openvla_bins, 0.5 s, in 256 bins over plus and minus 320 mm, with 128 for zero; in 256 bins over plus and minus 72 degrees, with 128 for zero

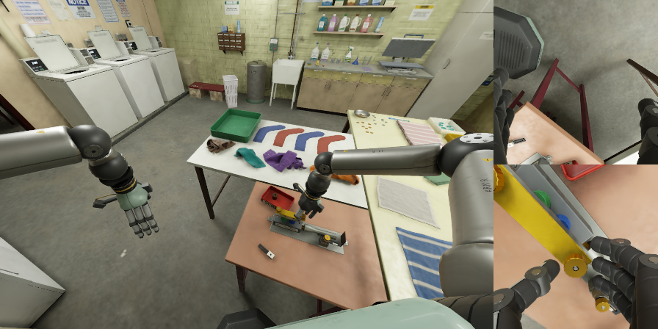R 254 226 738, 0 73 68, 83 -39 41, 33, tips 0 -26 145, 23 24 147, 0 25 147, -23 24 146. L -351 169 582, 0 72 69, -41 -63 66, 126, tips 0 76 145, 23 -74 147, 0 -74 147, -23 -74 147. Base. Camera 1656, 0 -73 -69

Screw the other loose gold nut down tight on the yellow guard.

128 128 128 128 128 128 12 128 132 127 128 125 127 128 124 127 128 125 128 128 128 128 128 128 128 255 128 128 128 128 128 128 128 128 128 128 128 128 128 128 128
